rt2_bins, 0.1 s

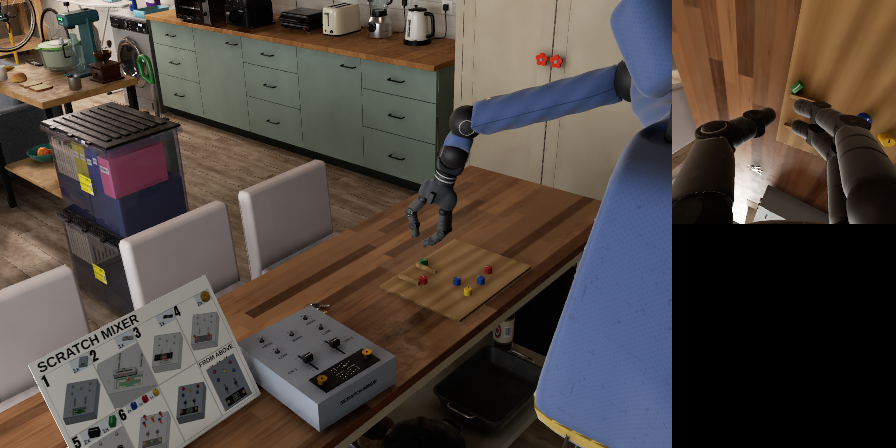R 838 -454 114, 27 16 -95, -95 -10 -29, 21, tips 0 -22 176, 15 22 178, -15 21 178. Base. Camera -265 1044 1087, 62 -64 -45, -73 -68 -5

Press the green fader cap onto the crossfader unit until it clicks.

0 130 123 118 122 141 127 219 128 128 128 128 128 128 128 128 128 128 128 128
